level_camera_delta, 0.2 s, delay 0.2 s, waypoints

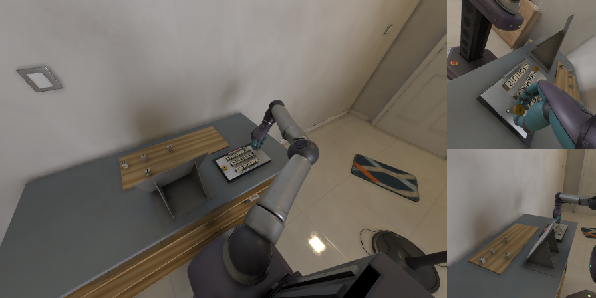R 204 601 626, 0 100 0, -75 0 -66, 19, tips 15 28 124, 23 62 125, 5 63 125, -10 43 56, -22 42 51. Base. Head -31 44. Camera 1411, 0 70 71, 100 0 0

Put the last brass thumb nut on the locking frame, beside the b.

R502501497500500500485t502516496i499494498m500491497r501499501l501499501
